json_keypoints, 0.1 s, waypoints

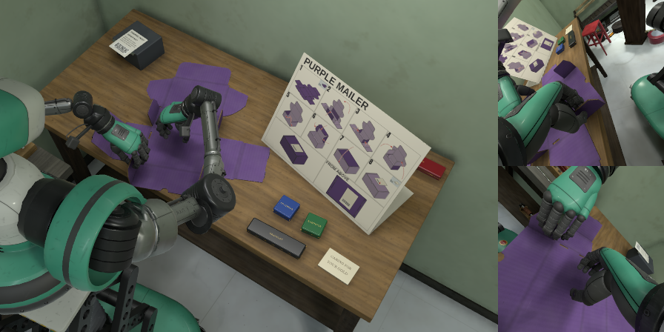R 505 -33 848, -1 0 -100, -7 100 0, 43, tips 15 18 124, 21 75 125, 4 75 125, -13 76 122, -28 78 110. L 377 37 846, 0 -1 -100, -8 100 0, 3, tips 16 -41 121, 21 -59 124, 4 -60 124, -12 -63 122, -28 -65 109. Base. Camera -241 -602 2103, 50 22 -84, 41 -91 0
{"right": {"points": [506.2, -32.2, 967.7, 507.5, -64.0, 847.8, 503.2, -1.6, 847.5], "thumb": [15.1, 17.8, 124.5], "index": [20.9, 75.5, 125.4], "middle": [4.3, 75.4, 125.1], "ring": [-12.7, 75.9, 121.9], "little": [-27.8, 78.0, 109.5]}, "left": {"points": [377.2, 38.1, 966.4, 376.1, 49.2, 846.4, 377.9, 25.8, 846.5], "thumb": [15.9, -41.1, 121.0], "index": [21.1, -58.9, 124.0], "middle": [3.8, -60.3, 124.1], "ring": [-12.4, -62.8, 121.5], "little": [-28.1, -65.2, 109.2]}, "base": [0.0, 0.0, 0.000]}

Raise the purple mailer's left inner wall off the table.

{"right": {"points": [506.4, -32.4, 967.3, 507.7, -63.9, 847.3, 503.5, -0.9, 847.3], "thumb": [14.8, 17.5, 124.2], "index": [20.7, 75.2, 125.4], "middle": [4.4, 75.6, 125.1], "ring": [-12.6, 75.0, 121.9], "little": [-27.7, 78.2, 109.5]}, "left": {"points": [376.8, 37.6, 966.5, 375.7, 47.3, 846.4, 377.3, 26.7, 846.5], "thumb": [16.9, -52.1, 117.0], "index": [20.1, -50.9, 122.0], "middle": [3.8, -57.3, 123.1], "ring": [-12.4, -57.8, 121.5], "little": [-27.1, -60.2, 109.2]}, "base": [0.2, 0.6, 0.000]}
